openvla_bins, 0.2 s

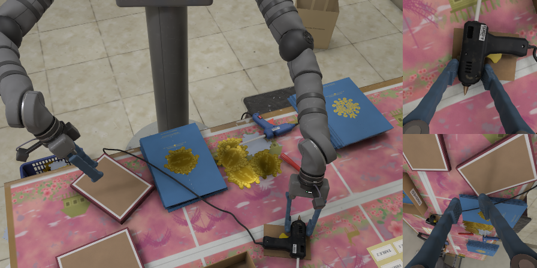R -283 95 1096, 42 60 68, -47 -51 73, 32. L 273 262 1176, -8 88 47, -99 -14 10, 42. Camera 1109, 1 -62 -78

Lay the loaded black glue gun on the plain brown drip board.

128 128 128 128 128 128 66 128 128 128 128 128 128 65
